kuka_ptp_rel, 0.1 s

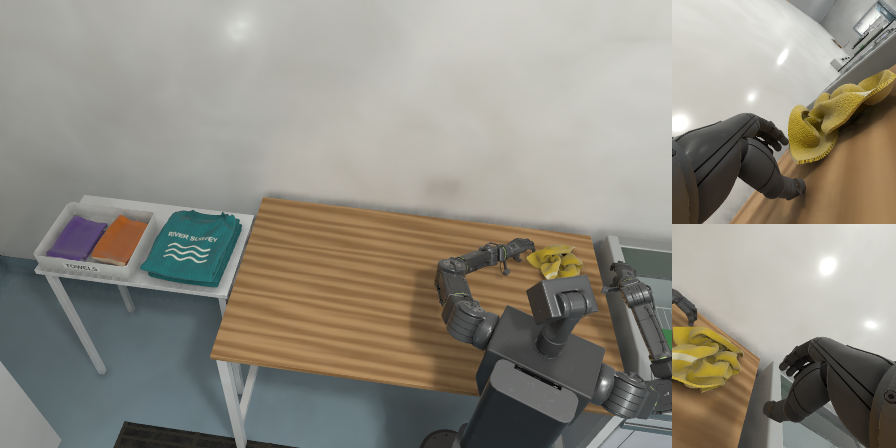R joints 46 37 -39 108 27 -63 33, 625 -139 194, 43 12 -90, 86 24 44, 44, tips 12 11 104, 17 68 106, 3 68 105, -10 68 102, -23 70 92. L joints 60 29 -80 49 16 17 53, 727 148 33, 54 -39 -75, -61 43 -67, 48, tips 13 -9 104, 18 -69 105, 3 -70 105, -11 -70 102, -23 -72 92. Torso joints 691. Base. Camera -897 118 1651, 61 33 -72, 50 -86 3

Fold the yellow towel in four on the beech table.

R: GRIP(44.4)
L: PTP_REL {A1 0.11, A2 -0.51, A3 -0.07, A4 -0.58, A5 -0.03, A6 0.06, A7 0.05}
L: GRIP(47.7)
